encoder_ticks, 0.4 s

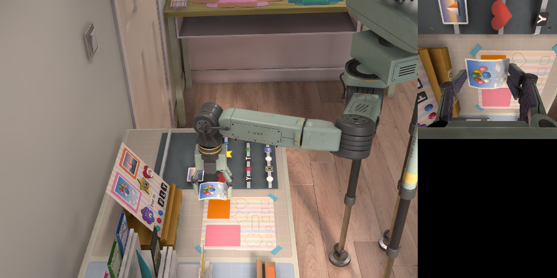R joints -57 106 88 93 74 91 75, 753 84 63, 0 0 -100, -93 38 0, 80. Torso joints 558. Base. Camera 1050 1100 1031, -22 -77 -60, -95 32 -6
1397,3252,3047,3109,2891,3083,2906,80,558,0,0,2048

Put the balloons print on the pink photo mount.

1346,3229,3062,3030,2918,3089,3040,80,558,0,0,2048
